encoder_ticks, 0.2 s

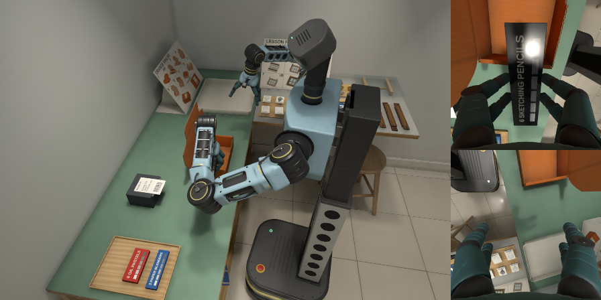R joints 35 82 -20 138 89 -98 50, 363 -294 251, 17 0 -98, 98 0 17, 112, tips 19 -66 131, 19 66 131, -19 66 131, -19 -66 131. L joints 60 28 -70 109 66 -103 89, 403 61 125, -1 1 -100, -97 -25 1, 44, tips 19 30 130, 19 -31 131, -19 -31 131, -19 30 131. Torso joints 703. Base. Camera 26 850 1027, 27 -68 -68, -94 -34 -3
2445,2986,1820,3613,3059,929,2621,112,19,-66,131,19,66,131,-19,66,131,-19,-66,131,2729,2363,1251,3289,2803,875,3056,44,19,30,130,19,-31,131,-19,-31,131,-19,30,131,703,0,0,2048

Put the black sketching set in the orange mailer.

2446,2987,1822,3612,3062,928,2620,112,19,-65,131,19,66,131,-19,66,131,-19,-66,131,2795,2169,1197,3095,2797,905,3049,29,19,21,128,19,-16,127,-19,-16,127,-19,15,127,701,0,0,2048
